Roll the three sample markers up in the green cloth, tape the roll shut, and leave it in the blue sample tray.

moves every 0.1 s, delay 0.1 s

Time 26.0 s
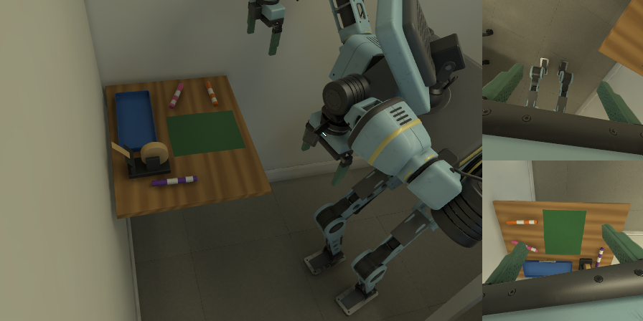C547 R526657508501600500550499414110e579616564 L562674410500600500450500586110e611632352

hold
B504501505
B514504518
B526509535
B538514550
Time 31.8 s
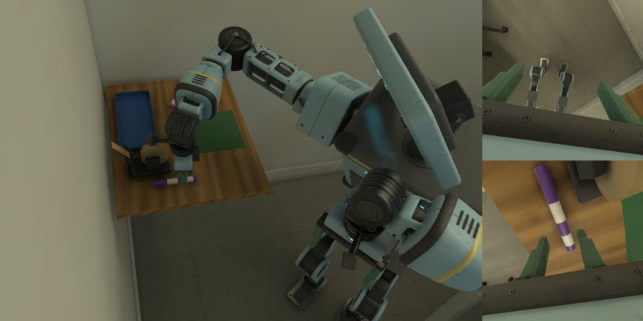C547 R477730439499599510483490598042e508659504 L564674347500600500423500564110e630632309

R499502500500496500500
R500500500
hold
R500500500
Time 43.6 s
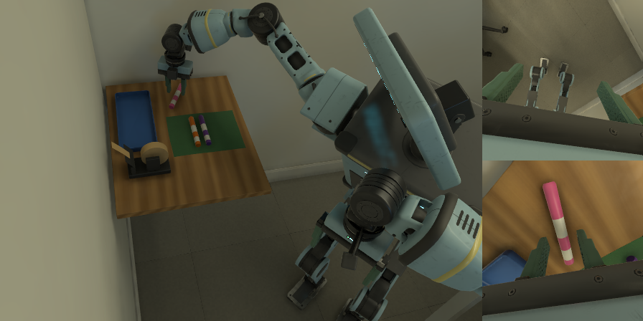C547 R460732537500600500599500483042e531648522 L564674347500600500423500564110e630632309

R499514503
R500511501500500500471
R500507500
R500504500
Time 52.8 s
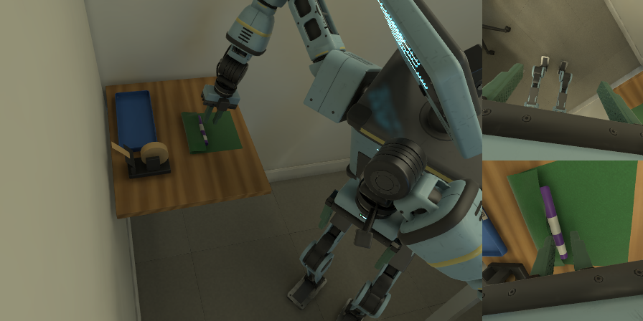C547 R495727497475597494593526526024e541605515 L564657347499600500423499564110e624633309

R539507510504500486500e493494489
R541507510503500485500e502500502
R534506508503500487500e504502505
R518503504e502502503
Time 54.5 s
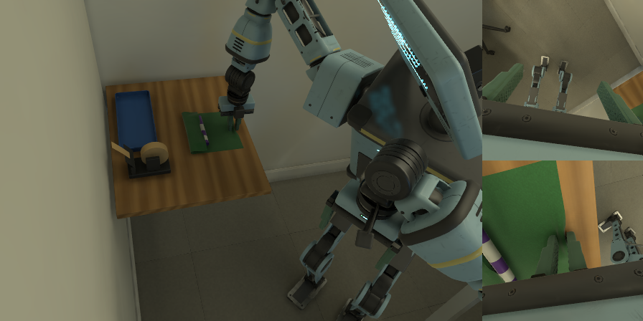C547 R514738502499600500596501527007e532608510 L564657347499600500423499564110e624633309

hold
hold
hold
R499494500
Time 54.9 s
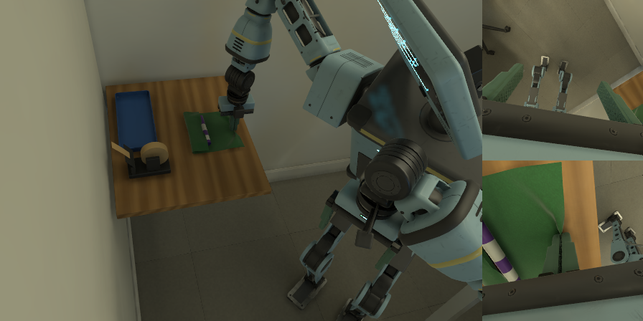C547 R514738502499600500596501527002e532608510 L564657347499600500423499564110e624633309

R494484499
R481476496501500496500
R469473491502500492500
R461476488502500489500
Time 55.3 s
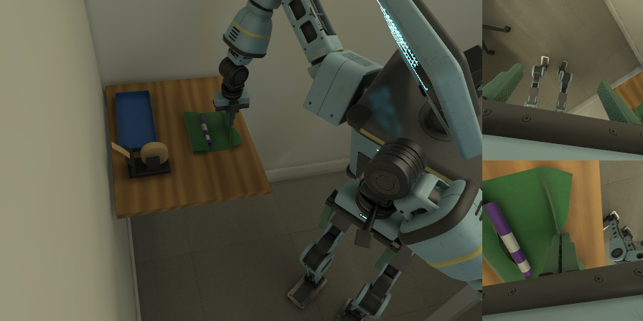C547 R508731501504600502596496527002e536605511 L564656347499600500423499564110e624633309

R457482488502500489500
R456486488502500490500
R457489488503500490500
R457493488503499490500
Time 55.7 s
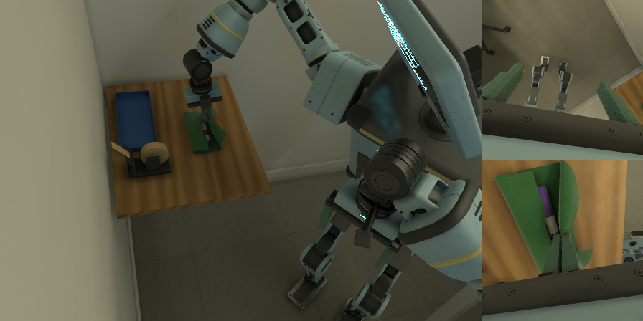C547 R489723496519598505594480526002e531612512 L564657347499600500423499564110e624633309

R459498489503499490500
R460501490503500490500
R464505491503500490500
R473515493503500489500
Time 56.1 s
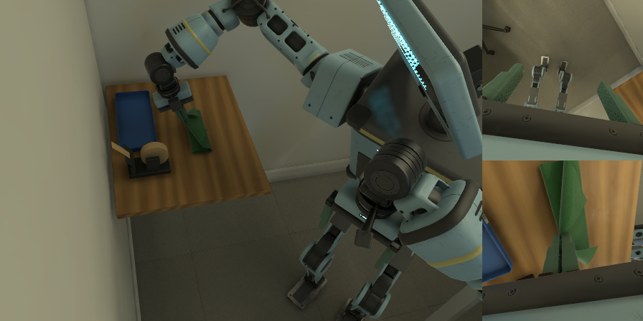C547 R472722490534594509590465526002e517627509 L564657347499600500423499564110e624633309

R483524496504500490500
R492528498503500494500
R497526500501500498515
R499515500
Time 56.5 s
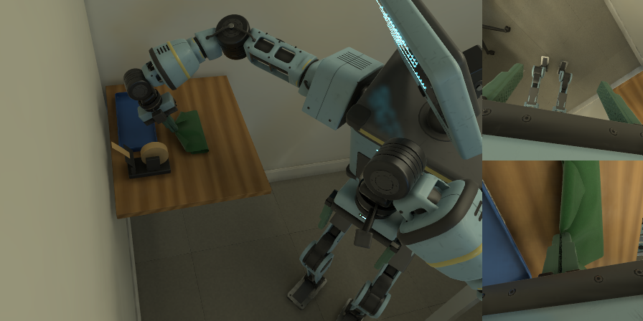C547 R466733489545588512585453524002e508651505 L564657347499600500423499564110e624633309

hold
R499500500
hold
R499499500
R499497500500500501504
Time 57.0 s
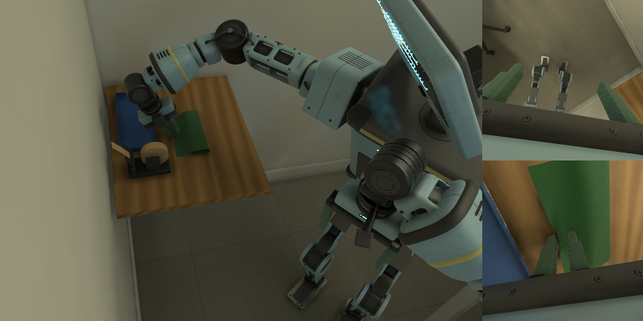C547 R465735489545588512585453524017e507654504 L564657347499600500423499564110e624633309

R497493499499500504500
R495490499498500507503
R494489499498500509500
R495490499498500509500
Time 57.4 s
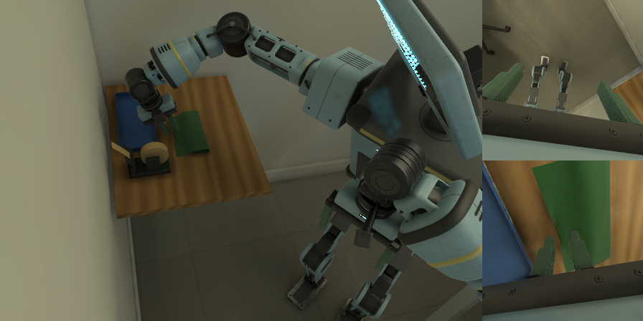C547 R464732488540591511588458525024e508649505 L564657347499600500423499564110e624633309

R497494499
hold
hold
hold
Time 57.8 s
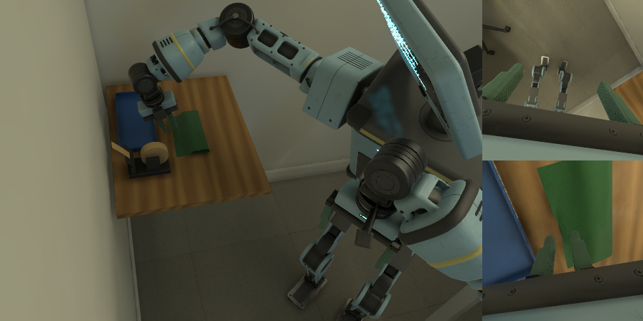C547 R463730488533594509591466525024e510642506 L564657347499600500423499564110e624633309

R508501502498500507492
R517503505496500513485
R522503507496500515500
R522504506496500515492
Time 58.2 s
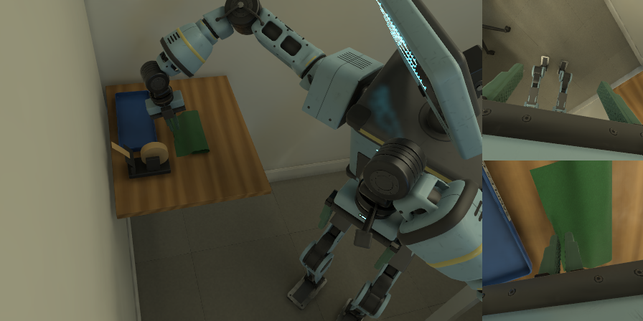C547 R467731489521598506594478527008e513633507 L564657347499600500423499564110e624633309

R521504506496500515500
R519504506496501513500
R512506504497500508500
R506508501499500503500
